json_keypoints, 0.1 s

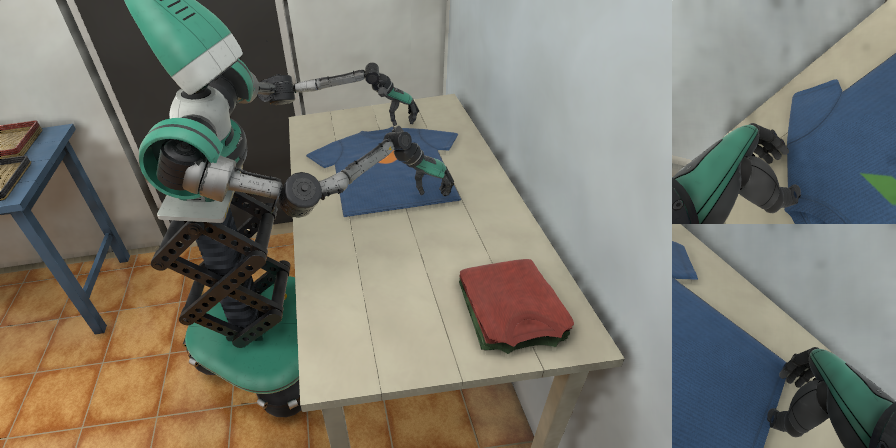R 668 36 845, 0 -1 -100, 99 14 0, 47, tips 15 16 124, 21 78 125, 4 78 126, -12 78 122, -28 81 109. L 604 468 844, -1 0 -100, -99 -15 1, 46, tips 15 -16 124, 21 -77 125, 4 -77 125, -12 -78 122, -28 -81 109. Base. Camera 530 -1162 1751, -11 76 -65, 99 5 -11
{"right": {"points": [667.5, 37.5, 964.9, 634.6, 31.5, 844.9, 700.6, 41.0, 844.9], "thumb": [15.1, 16.3, 124.3], "index": [21.0, 77.7, 125.1], "middle": [4.1, 78.2, 125.8], "ring": [-12.4, 78.5, 121.7], "little": [-27.5, 80.5, 108.9]}, "left": {"points": [604.8, 468.2, 963.6, 571.2, 463.3, 843.8, 636.8, 472.9, 843.4], "thumb": [15.1, -16.1, 124.3], "index": [21.0, -77.4, 125.1], "middle": [4.1, -77.5, 125.1], "ring": [-12.4, -78.4, 121.6], "little": [-27.5, -80.5, 108.9]}, "base": [0.0, 0.0, 0.000]}

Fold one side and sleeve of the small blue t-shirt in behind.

{"right": {"points": [667.6, 37.6, 963.8, 634.7, 31.6, 843.8, 700.9, 41.2, 843.8], "thumb": [14.5, 16.0, 124.1], "index": [20.9, 77.8, 125.1], "middle": [4.1, 78.1, 125.8], "ring": [-12.4, 77.9, 121.7], "little": [-27.4, 80.7, 108.9]}, "left": {"points": [604.8, 468.3, 962.5, 571.2, 463.4, 842.7, 636.9, 473.1, 842.3], "thumb": [15.5, -16.1, 124.1], "index": [21.0, -77.5, 125.1], "middle": [4.1, -77.4, 125.1], "ring": [-12.5, -78.2, 121.6], "little": [-27.4, -80.7, 108.9]}}
